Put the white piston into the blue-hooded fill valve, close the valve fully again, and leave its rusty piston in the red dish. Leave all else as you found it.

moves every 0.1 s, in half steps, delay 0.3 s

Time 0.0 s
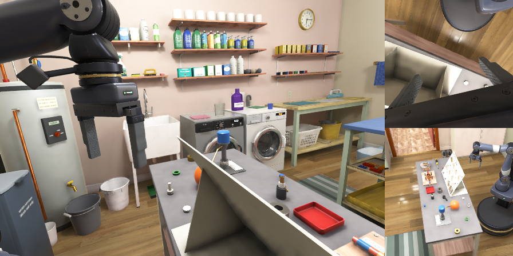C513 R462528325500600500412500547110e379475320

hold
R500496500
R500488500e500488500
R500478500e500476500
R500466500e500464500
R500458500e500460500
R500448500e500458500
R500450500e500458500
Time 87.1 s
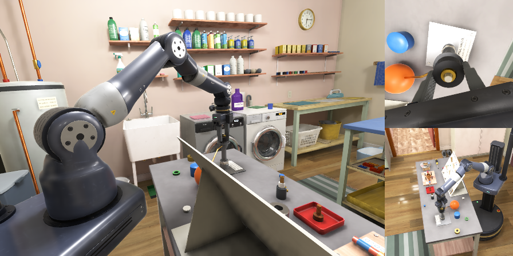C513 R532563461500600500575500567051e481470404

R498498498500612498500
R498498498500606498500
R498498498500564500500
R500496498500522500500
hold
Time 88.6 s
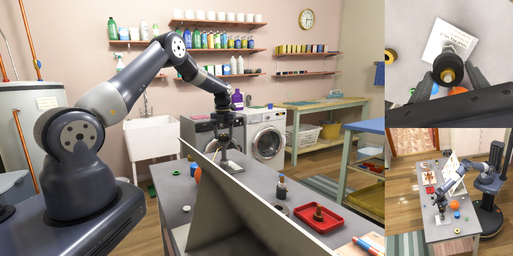C513 R532563461500600500591500458061e481470403

R498498498500388500500
R500498498500388500500
R500498498502388500500
R500500498502388500500
R498498498500388500500
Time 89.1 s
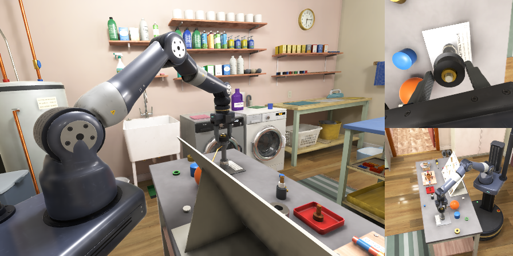C513 R532563461500600499585500553061e481470404

R498498498500388500500
R498498500500388500500
R500498498500388500500
R500498498500388500500
R500498498500388500500
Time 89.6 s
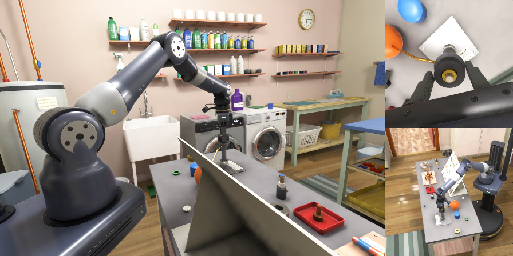C513 R532563461500600500496500600061e481470403

R498500498500386500500
R498500498500388500500
R498498498500390500500
R500498500500388500500
R498498498500388500500
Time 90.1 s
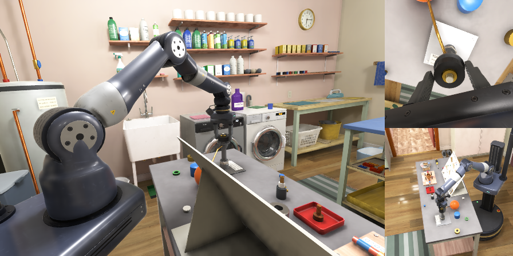C513 R532563461500600500412500547061e481470403

R498498498500386500500
R498498498500388500500
R500498500500390500500
R500498498500388500500
R498498498500388500500
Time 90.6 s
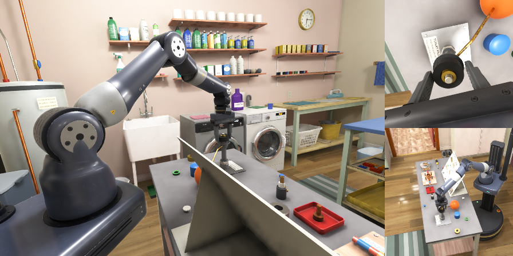C513 R532563461500600500415500447061e481470403

R498498498500388500500
R500498498500388500500
R500500498500390500500
R500500498500396500500
R498498498500434500500
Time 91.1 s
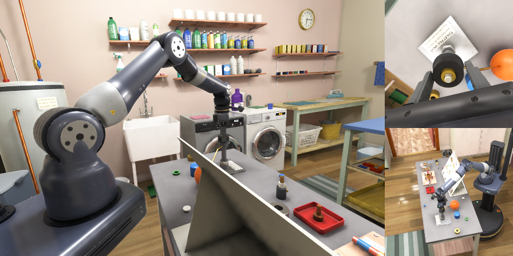C513 R532563461500600500503500400061e481470404

hold
hold
R500498500502500500460
R500498500502500500460
R498500498500500500460
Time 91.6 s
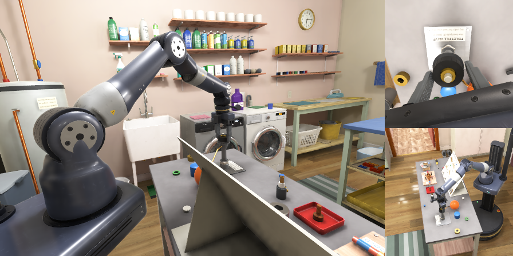C513 R532563461500600500559499419061e481470404

R499500496500500500490
R499500496500508500490
R499500496498546500490
R499500496500588500500
R499500496500606500500
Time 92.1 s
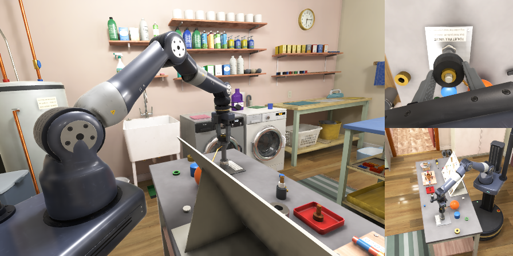C513 R532563462500600500559500419051e481470403

R499500496500612500500
R499500496500612500500
R499500496500610500500
R499500496500612500500
R499500496500612500500
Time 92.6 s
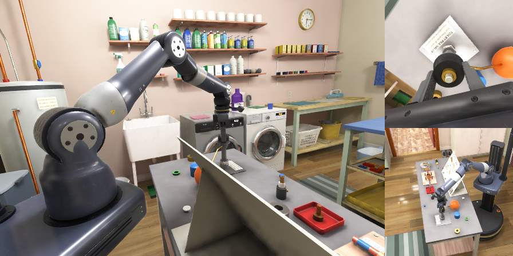C513 R532563462500600500479500402051e481469403

R499500496500612500500
R499500496500610500500
R499500496500610500500
R499500496500612500500
R499500496500612500500
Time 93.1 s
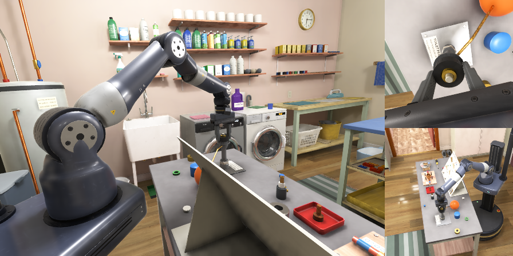C513 R532563462500600500405501468051e481470404

R499500496500618500500
R498500498500622500500
R500500498500622500500
R500500498500624500500
R500498498500622498500
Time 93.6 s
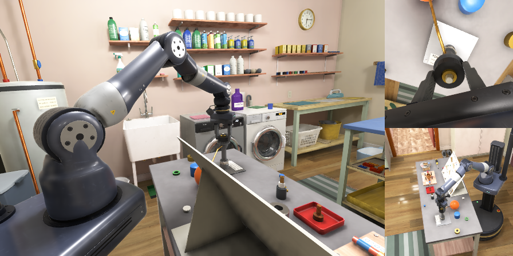C513 R532563461500600500421500561052e481470404

R500498498500624498500
R501498496500622500500
R501498496500624500500
R501498496500622500500
R499498496498622500500
